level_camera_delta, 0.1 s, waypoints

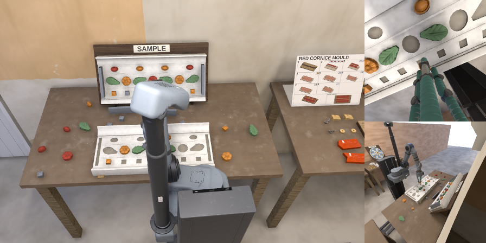R -107 1217 833, 1 100 0, 94 -1 35, 27. Base. Camera 1314, 1 76 64, 100 -2 0

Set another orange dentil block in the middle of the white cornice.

R487533489500504501490 B500500500
